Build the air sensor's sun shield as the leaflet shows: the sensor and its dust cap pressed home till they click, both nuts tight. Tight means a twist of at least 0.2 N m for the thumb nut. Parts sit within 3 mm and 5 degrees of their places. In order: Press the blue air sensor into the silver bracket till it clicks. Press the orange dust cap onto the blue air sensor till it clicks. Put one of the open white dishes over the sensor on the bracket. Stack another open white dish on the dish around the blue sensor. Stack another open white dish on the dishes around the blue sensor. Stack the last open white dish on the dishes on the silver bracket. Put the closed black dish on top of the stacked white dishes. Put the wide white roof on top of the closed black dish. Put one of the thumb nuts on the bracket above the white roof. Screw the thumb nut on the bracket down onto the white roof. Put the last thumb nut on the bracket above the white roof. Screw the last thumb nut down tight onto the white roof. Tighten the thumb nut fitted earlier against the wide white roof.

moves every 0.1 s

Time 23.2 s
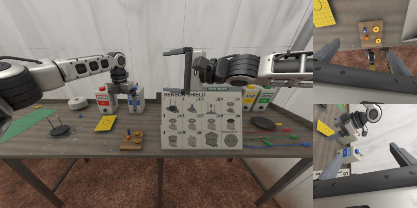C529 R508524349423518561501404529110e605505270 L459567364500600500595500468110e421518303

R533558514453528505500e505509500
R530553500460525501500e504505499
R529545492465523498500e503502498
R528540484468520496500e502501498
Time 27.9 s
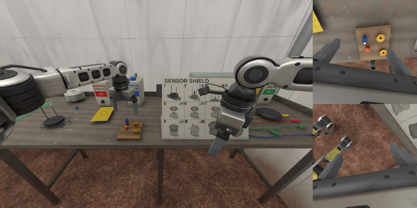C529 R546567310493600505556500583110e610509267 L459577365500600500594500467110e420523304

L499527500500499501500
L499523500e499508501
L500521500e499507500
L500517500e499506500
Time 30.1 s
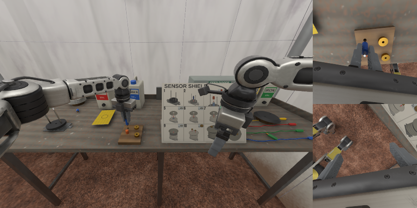C529 R546567310493600505556500583110e610510267 L459589365500600500595500468015e420529305

R500475500e500477500 L500476500e500476500
R500480500e500478500 L500480500e500478500
R500489500e500486500 L500489500e500487500
hold
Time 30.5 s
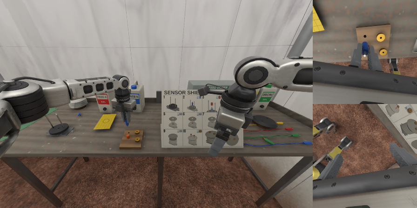C529 R546567310493600505556500583110e610509267 L459590365499600500595500468015e420528305

hold
hold
hold
hold
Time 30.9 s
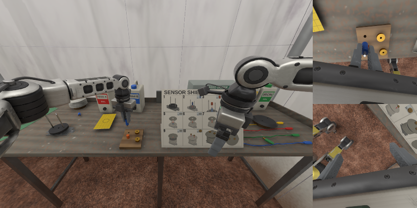C529 R546567310493600505556500583110e610509267 L459590365499600500595500468015e420528305

R500500500 B502500505
B508500519
L499500501 B515500537
B520501550
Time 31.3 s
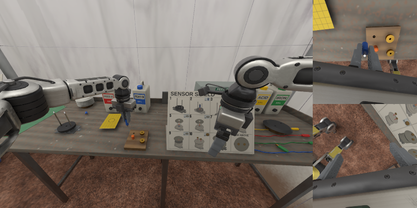C529 R546567310493600505556500583110e610509264 L459590365499600500595501468015e421528305

R498500501 L498501501 B522501554
R499500500 B520501547
R500500500 B514501532
B505500515
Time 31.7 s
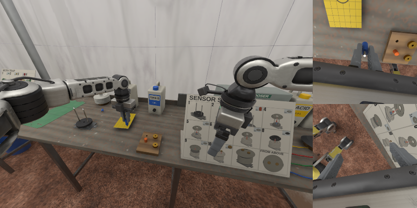C529 R546567310493600505556500583110e610509266 L459590364500600500595500468015e420528304

B498500512
R501499498 L502498499 B494500523
L500500500 B491500540
L498501500 B489499555
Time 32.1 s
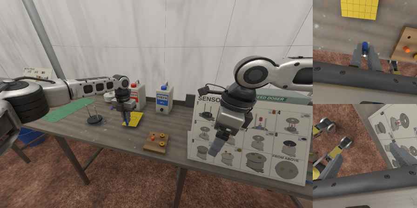C529 R546567310493600505556500583110e611509265 L459590365499600500595501468015e422528307

R499500500 B488499565
L499499499 B487499569
B487499568
B488499563
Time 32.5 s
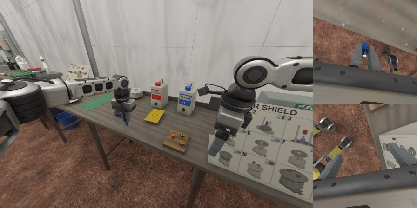C529 R546567310493600505556500583110e611509265 L458590364500600500595500468015e421528307

B490500554
B493500541
L501500501 B496500525
R501500500 L502500501
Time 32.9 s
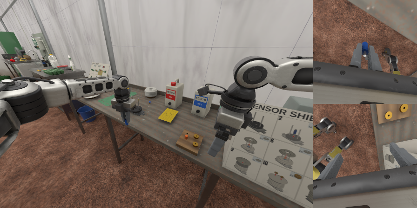C529 R546567310493600505556500583110e610509267 L459590365500600500595500468015e420528305

L503500500
R501500500
hold
hold
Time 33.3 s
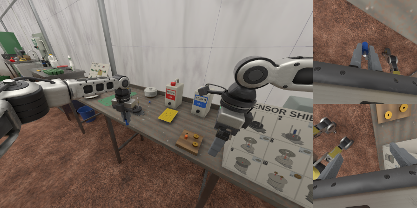C529 R546567310493600505556500583110e610509267 L459590365499600500595501468015e420528305

R498507510500502500500
R497514521499505499460
R495520531498507498460
R494524537499508498460
